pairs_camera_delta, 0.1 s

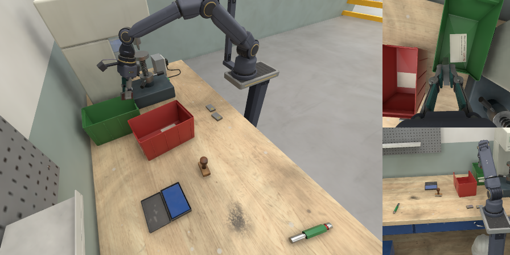R -275 -140 741, -21 81 54, -65 -53 54, 11. Camera 596, -7 -70 -71

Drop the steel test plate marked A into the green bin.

position x=-48 y=+8 z=+17 rotation rx=-1.6 ry=+0.8 rz=+5.7 grip=-11
